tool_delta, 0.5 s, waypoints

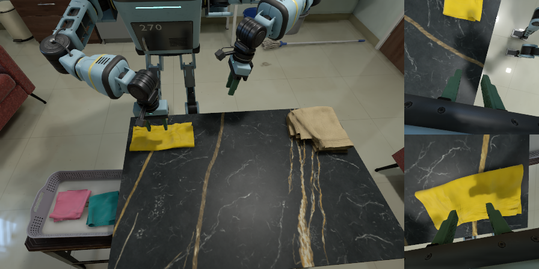R -163 637 490, 4 100 1, -100 5 -7, 53. L 112 545 606, -20 97 -11, -8 10 99, 36. Base. Camera 1471, 1 81 58, 100 -1 0

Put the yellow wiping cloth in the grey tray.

R498495570496500498500 L497501499499500500500
